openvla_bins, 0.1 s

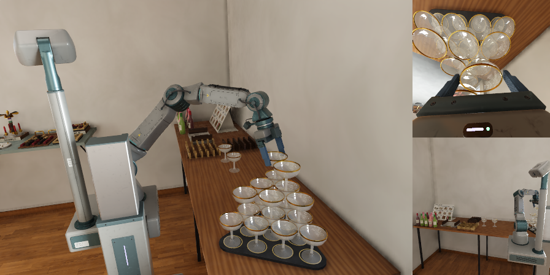R 261 77 1024, 31 95 9, 67 -29 69, 100. Base. Camera 729, -6 -95 -31

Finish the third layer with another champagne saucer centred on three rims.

128 126 127 128 128 128 232 128 128 128
